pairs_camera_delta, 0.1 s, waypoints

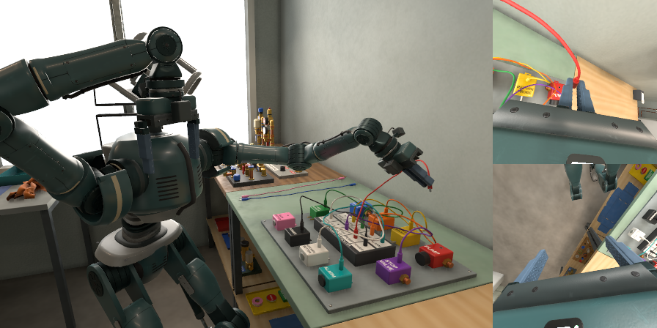R -144 -9 612, 3 96 27, 55 -24 80, 110. L 493 48 851, 75 66 -3, 18 -26 -95, 10. Base. Camera 519, -3 -96 -27

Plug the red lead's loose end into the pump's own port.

R: position x=+0 y=+0 z=+0 rotation rx=+0.1 ry=+0.0 rz=+0.0 | L: position x=+23 y=+68 z=-29 rotation rx=+22.1 ry=+18.3 rz=-2.5 grip=-10 | base forward=+0 left=+0 turn_left=+0.0
